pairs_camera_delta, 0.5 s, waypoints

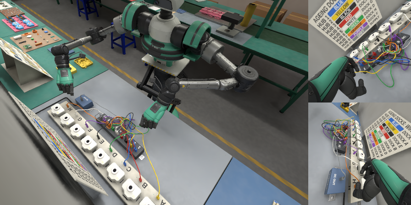R -452 -56 916, -13 71 69, 35 68 -64, 15, tips 17 26 106, 17 68 107, 7 44 74, -10 40 66, -21 39 60. L -21 102 785, -6 68 73, 72 -48 50, 14, tips 18 -26 106, 17 -67 108, 6 -43 74, -10 -40 66, -21 -39 59. Base. Camera 796, 6 -67 -74

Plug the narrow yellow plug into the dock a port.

R: position x=-44 y=+65 z=+11 rotation rx=+7.8 ry=-23.9 rz=-15.3 grip=-1 thumb thumb_x=+0 thumb_y=+0 thumb_z=+0 index index_x=+0 index_y=+0 index_z=+0 middle middle_x=+0 middle_y=+0 middle_z=+0 ring ring_x=+0 ring_y=+0 ring_z=+0 little little_x=+0 little_y=+0 little_z=+0 | L: position x=+0 y=+0 z=+0 grip=+1 thumb thumb_x=+0 thumb_y=+0 thumb_z=+0 index index_x=+0 index_y=+0 index_z=+0 middle middle_x=+0 middle_y=+0 middle_z=+0 little little_x=+0 little_y=+0 little_z=+0 | base forward=+0 left=+0 turn_left=+0.0
